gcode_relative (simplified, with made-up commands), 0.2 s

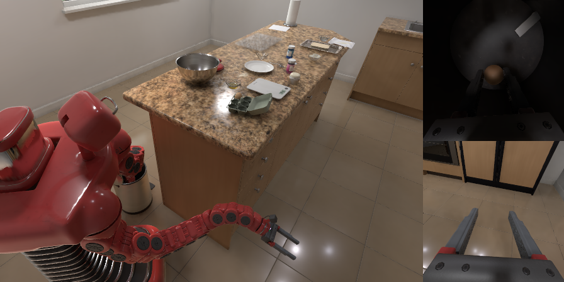R 825 -252 640, 77 -54 -35, -57 -82 0, 59. L 38 538 104, -1 -1 -100, 98 19 -1, 38. Camera 386 -666 1602, 14 75 -64, 99 -16 3

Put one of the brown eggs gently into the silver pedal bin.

T1 G91 G1 X0.4 Y-0.7 Z-4.9
T2 G91 G1 X0.9 Y-0.1 Z-4.3 A0.0 B0.0 C0.0 S34.9
